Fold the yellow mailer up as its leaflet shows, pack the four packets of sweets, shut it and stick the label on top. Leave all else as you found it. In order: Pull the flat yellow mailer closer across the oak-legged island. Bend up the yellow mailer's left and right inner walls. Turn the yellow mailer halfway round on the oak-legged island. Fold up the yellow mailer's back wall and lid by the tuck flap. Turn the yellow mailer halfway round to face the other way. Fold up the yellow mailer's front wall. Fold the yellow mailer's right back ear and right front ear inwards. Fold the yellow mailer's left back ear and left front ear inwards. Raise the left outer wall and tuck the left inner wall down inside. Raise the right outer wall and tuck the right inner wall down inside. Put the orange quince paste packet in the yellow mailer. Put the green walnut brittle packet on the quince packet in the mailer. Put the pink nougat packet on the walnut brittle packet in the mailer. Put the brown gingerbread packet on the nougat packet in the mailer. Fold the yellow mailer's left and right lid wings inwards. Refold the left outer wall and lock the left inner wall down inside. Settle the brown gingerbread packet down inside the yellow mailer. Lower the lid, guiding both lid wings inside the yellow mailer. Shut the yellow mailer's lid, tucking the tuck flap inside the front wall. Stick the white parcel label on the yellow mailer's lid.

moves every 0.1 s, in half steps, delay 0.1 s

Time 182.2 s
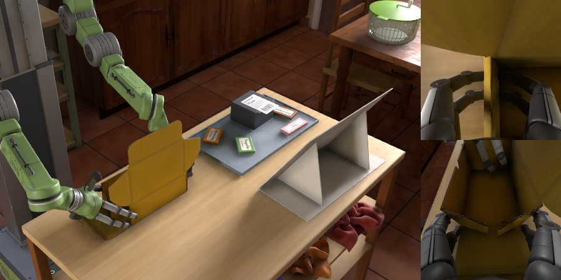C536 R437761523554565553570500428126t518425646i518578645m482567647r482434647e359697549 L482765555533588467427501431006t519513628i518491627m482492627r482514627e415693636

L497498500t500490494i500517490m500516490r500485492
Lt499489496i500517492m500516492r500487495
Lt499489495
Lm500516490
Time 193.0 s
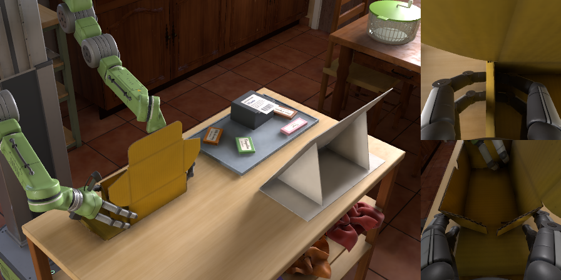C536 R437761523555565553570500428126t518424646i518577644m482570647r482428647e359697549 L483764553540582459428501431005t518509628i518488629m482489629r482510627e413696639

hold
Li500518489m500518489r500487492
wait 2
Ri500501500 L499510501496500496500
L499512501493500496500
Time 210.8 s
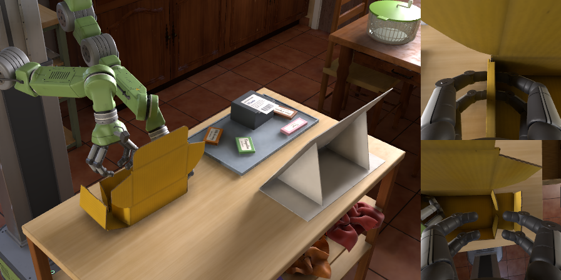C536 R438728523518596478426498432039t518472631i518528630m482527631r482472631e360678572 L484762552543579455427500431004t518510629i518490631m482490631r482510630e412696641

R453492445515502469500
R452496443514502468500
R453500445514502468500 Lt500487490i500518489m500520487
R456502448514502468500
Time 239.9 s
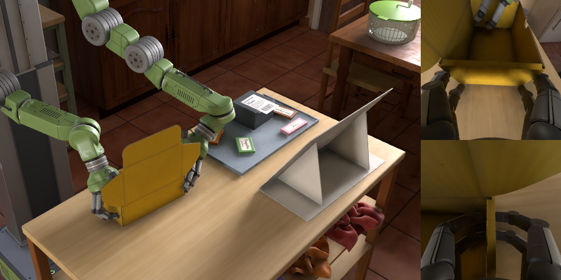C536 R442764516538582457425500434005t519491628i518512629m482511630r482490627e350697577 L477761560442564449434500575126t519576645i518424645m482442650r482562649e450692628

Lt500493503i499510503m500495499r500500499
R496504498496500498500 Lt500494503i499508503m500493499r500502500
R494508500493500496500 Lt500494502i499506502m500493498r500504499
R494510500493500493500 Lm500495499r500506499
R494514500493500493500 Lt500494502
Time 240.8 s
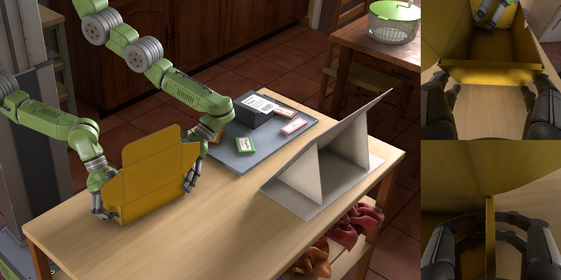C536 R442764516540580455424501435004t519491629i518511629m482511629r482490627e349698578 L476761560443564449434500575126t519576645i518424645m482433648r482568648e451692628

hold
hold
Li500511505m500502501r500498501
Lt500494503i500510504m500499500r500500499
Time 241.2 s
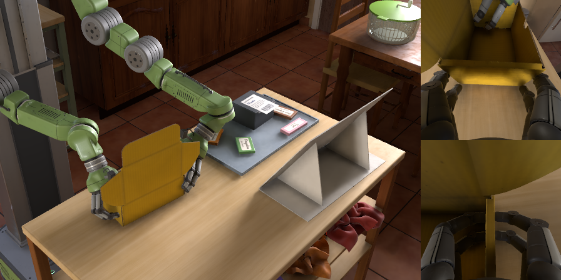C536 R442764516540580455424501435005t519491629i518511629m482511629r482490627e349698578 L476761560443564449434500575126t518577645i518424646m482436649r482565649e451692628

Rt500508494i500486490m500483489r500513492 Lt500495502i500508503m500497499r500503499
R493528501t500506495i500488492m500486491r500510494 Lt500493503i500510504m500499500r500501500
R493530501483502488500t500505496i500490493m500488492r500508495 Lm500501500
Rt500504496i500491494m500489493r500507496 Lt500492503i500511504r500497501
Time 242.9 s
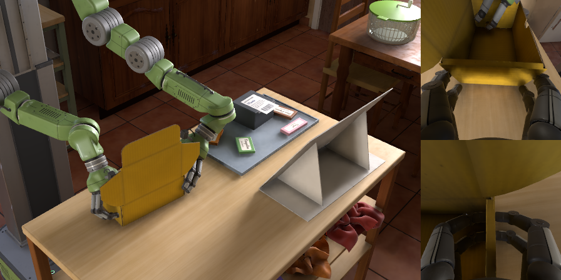C536 R442763516538581455424500435006t519490628i518512629m482511629r482490628e349698578 L477761559442564449434500575126t518578645i518426646m482435649r482565649e451692628

Rt500499500i500501500m500501500r500500499 Lt500493503i499505502m500497499
Rt500499500i500501500m500501500r500499500 Lt501494502r500503499
Rt500498500i500502500m500502500r500498500 Lm500498499
Rt500497500i500502500m500502499r500497500 Lt501493503i499510504m500503501r500497501
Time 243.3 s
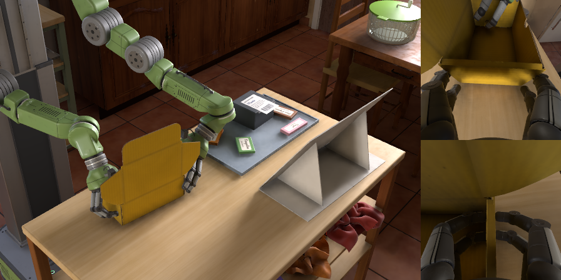C536 R442762516539579453424500435010t519488629i518514629m482514630r482488628e348698578 L477761560442564449434500575126t519577645i518425646m482432648r482568648e451692628

Rt500494500i500505500m500505499r500495500 Lt500493503i499510503r500497501
R499498501t500494501m500505500r500495501 Li500509503m500502501r500498501
Ri500503501m500504501r500496502 Lt500494502
Rt500498501r500497502
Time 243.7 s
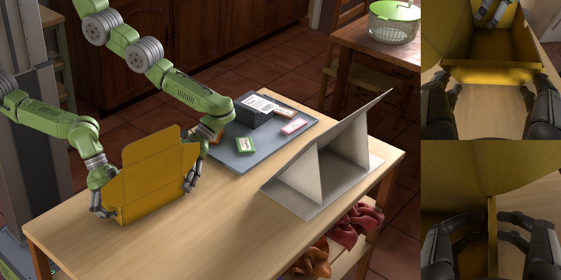C536 R442762516540579453424500435021t519482630i518518630m482519630r482483629e348698578 L477761559442564449434500575126t519576645i518425646m482435649r482566649e451692628

Rt500499501i500501501r500498502 Lr500501500
Lt500495502i500508503m500499499
Li500506502m500498499r500502499
Lm500497499r500502499
Lt500496502i500505502m500497499r500502499
Rt500503500i500498500m500498500r500503500 Li500506502m500501500r500499500
Rt500506500i500495500m500496500r500505500 Lt500499500i500502501m500501500r500499500
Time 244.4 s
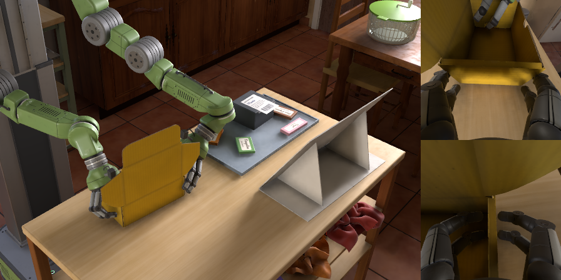C536 R442762516540579453424500435021t519482630i518519630m482519630r482482631e348698578 L477761560443564449434500575126t519577645i518424645m482432648r482568648e451692628

Rm500496500r500505500 Lt500501500i500499500
Ri500495500m500496500r500505500 Lt500501500i500499499m500499500r500502500
Rt500502500i500495500m500496500r500505500 Lt500502500i500498499m500498501
Rt500502500i500495500m500496500r500505500 Lt500502499i500498498m500497500r500504500
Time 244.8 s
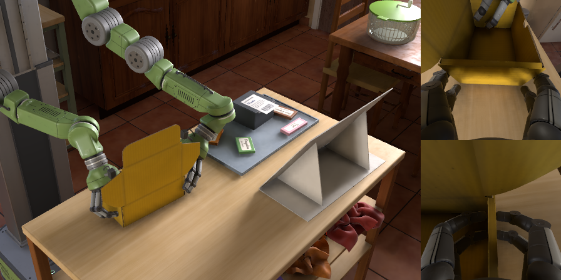C536 R442762516540579453424500435010t519487630i518513631m482514630r482488631e348698578 L477761560443564449434500575126t519579644i518423644m482432648r482569648e451692628

Rt500503500i500501500m500495500r500505500 Lt500504497i500494496m500492497r500508497
Rt500504500m500501500r500500499 Lt500509493i500489492m500485492r500514493
Rt500501500m500501500r500499499 Lt500511492i500486491m500483490r500516490
Rt499501498i500493497m500494497r500506496 Lt500507495i500491494m500487492
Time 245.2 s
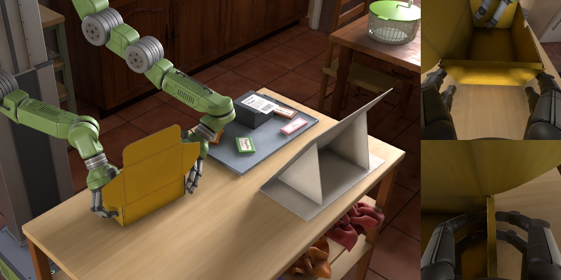C536 R442762516540579453424500435008t519490631i518514631m482513631r482489631e348698578 L477761560443564449434500575126t519588638i518413638m482419642r482582642e451692628

Rt499504496i500487494m500487493r500512494 Lt500502498i500497498r500507495
Rt500507495i500484492m500484491r500515492 Li500502502
Rm500486492 Lt500499501i500502502m500498499
Ri500487493r500515492 Lt500499501
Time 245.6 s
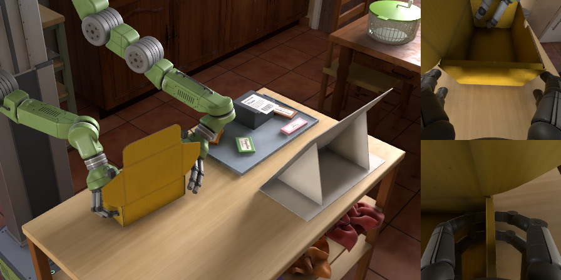C536 R442762516540579453424500435004t519490630i518510630m482511630r482490630e348698578 L477761559443564449434500575126t519590637i518411637m482411637r482588637e450692628

L503496506
L530480529
L558460555
L568440566
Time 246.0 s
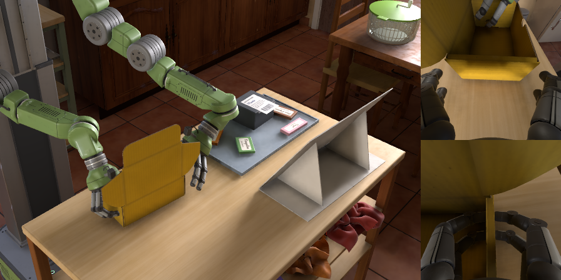C536 R442762516540579453424500435004t519490630i518511630m482511630r482490630e348698578 L483757565443564449434500575126t519589637i518411637m482411637r482588637e455689630

L559428565
L551420562
L546418561499504496500t500496503i500504503m500504503r500498502
L537436556493518481500t500491506i500509506m500509506r500492505
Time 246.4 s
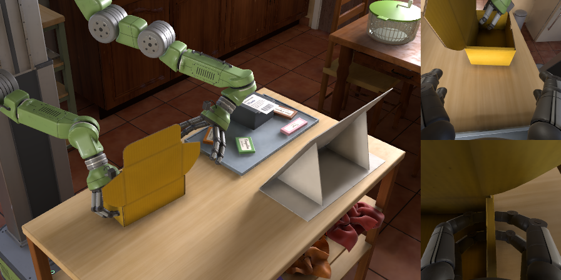C536 R442762516540579453424500435004t519490630i518511630m482511630r482490630e348698578 L497739580444565449435503576126t519587639i518413639m482412638r482588638e461679636

L525460550487536469500t500487508i500513508m500513508r500488508
L513480543483546458500t500498500i500503501m500503501r500498501
L507492537480550453500t500495502i500510504m500509504r500491504
L503498535482552451500t500499501i500504502m500503502r500497502
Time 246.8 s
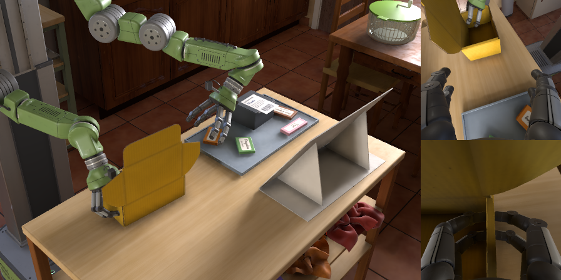C536 R442762516539579453424500435004t519490630i518511630m482511630r482490630e348698578 L501736590451576458469530590126t519579643i518423644m482422644r482579643e459679639

R497498500 L503498535482552451500t500499501i500502502m500502502
L503498535484554454500t500499501i500500501m500501501r500499501
L503498535487556457500t500498501i500506503m500504502r500496502
L505498534491560462500t500491503i500517505m500514504r500486504
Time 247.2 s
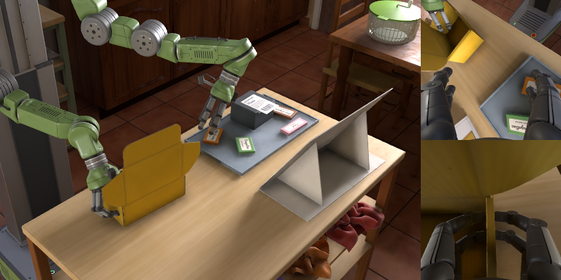C536 R442762516540579453424500435004t519490630i518511630m482511630r482490630e348698578 L503736598463586466520543588126t519577645i518427647m482425646r482575646e452685642

L505500534494562464500t500498501i500502501m500502501r500498501e487506501
Re501498499 L505498534495562463500i500495498m500497499r500503499e482500504
Re501502499 L503498535495562463500e476504506
L503498535497564465500i500495498r500503499e477512505
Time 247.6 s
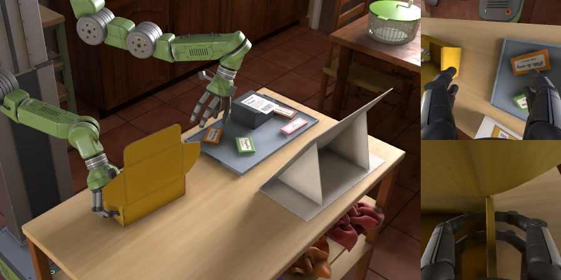C536 R442762516540579453424500435004t519490630i518511630m482511630r482490630e348698578 L505737606474594477567534566126t519575646i518426646m482426646r482575646e448687643

L503498535499564467500e479516504
L505500534502566473500e483508502
L505500534506568475500e487506498
Rr500515491 L505500534509570478500e484508498
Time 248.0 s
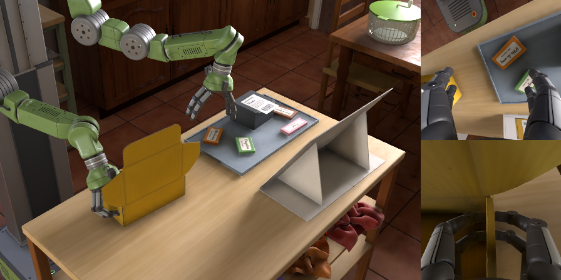C536 R442762516539579453424500435004t519490630i518511630m482511630r482490630e348698578 L506737613486598489596517524126t519575646i518425646m482425646r482575646e444689644

L505498534509570478500e482514501
L505498534511568476500
L503500533509564478500
L501498521506540486500
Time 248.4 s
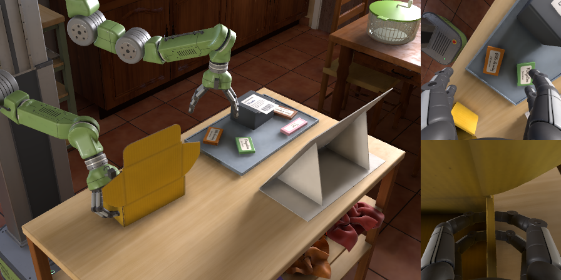C536 R442762516540579453424500435004t519490630i518511630m482511630r482490630e348699578 L508737621499600499597501478126t519575646i518425646m482425646r482575646e439695645

hold
L497500500501502499500
hold
L497498500
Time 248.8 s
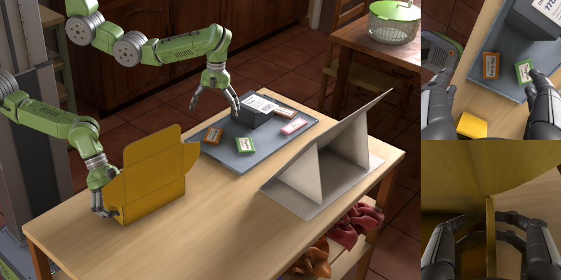C536 R442762516540579453424500435004t519490630i518511630m482511630r482490630e348699578 L508737621500600500597500475126t519575646i518425646m482425646r482575646e438696645

hold
hold
hold
Lt500499501i500501501m500501501r500499501
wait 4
Rt500506497r500516490
Lt500497500i500503500m500503500r500497500
L497506500t500491500i500509500m500508500r500491500
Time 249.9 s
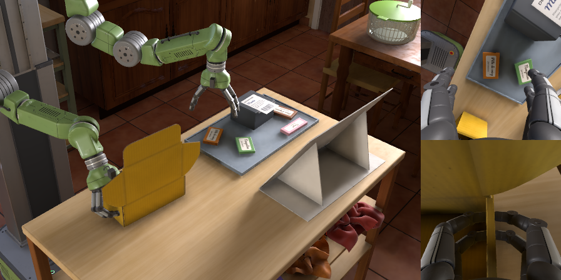C536 R442762516540579453424500435004t519490630i518511630m482511630r482490630e348699578 L508737621500600500597500475126t519574647i518427647m482427647r482574647e438696645

L497514500t500488500i500511500m500511500r500488500
L496516498t500490500i500511500m500510500r500489500
L497516497t500492499i500510499m500510499r500489499
L497516497t500494500i500510500m500510500r500489500
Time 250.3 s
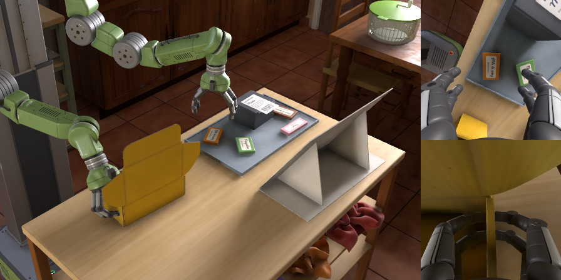C536 R442762516540579453424500435004t519490630i518511630m482511630r482490630e348699578 L508741620500600500597500475101t519559647i518442647m482442647r482557647e438698645

L496516498t500495500i500511500m500510500r500489500
L496514498t500494500i500512500m500511500r500488500
L496516498t500493500i500511500m500511500r500489500
L499516499t500492500i500504500m500509500r500495500
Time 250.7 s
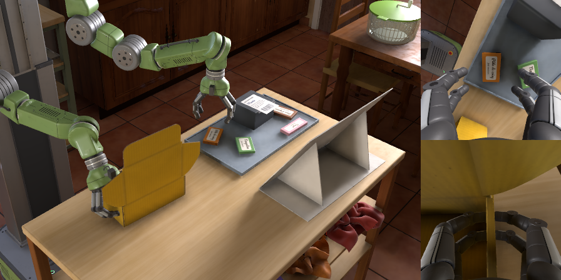C536 R442762516540579453424500435004t519490630i518511630m482511630r482490630e348699578 L508744620500600500597500475082t519552647i518454647m482453647r482545647e437700645

L497516500t500492500i500504500m500504500r500496500
L496516498t500492500m500503500r500498500
L496516498500500500500t500501500i500506499m500505499r500494499
L497516497t500502500i500501500m500501500r500499500
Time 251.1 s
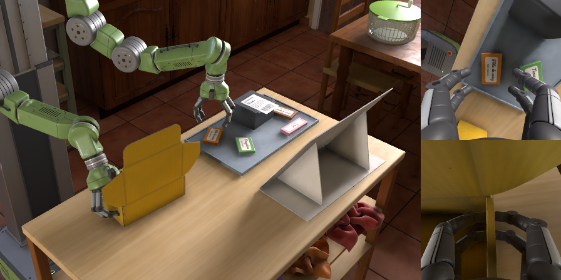C536 R442762516540579453424500435004t519490630i518511630m482511630r482490630e348699578 L508749620500600500597500475070t519544647i518458647m482459647r482541647e436701645

L497514497t500497500
L496516498t500494500i500505500m500504500r500496500
L496516498t500498500i500499500m500499500r500501500
L496516498t500499500i500499500m500499500
